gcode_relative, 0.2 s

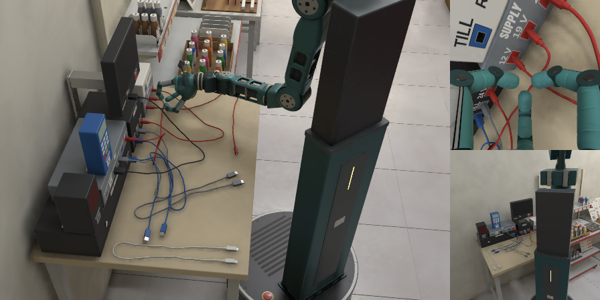R 480 283 52, 48 57 -67, -42 -52 -74, 19, tips 0 -17 136, 16 9 137, -15 9 137. Base. Camera -850 950 1220, 59 -42 -69, -57 -82 1

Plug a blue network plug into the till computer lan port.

G91 G1 X-11.1 Y-31.1 Z16.7 A-1.7 B-2.0 C2.5 S9.3
M100 (thumb) 0.0 0.9 -0.2
M100 (index) -1.8 -1.0 -0.3
M100 (middle) 1.9 -1.1 -0.3
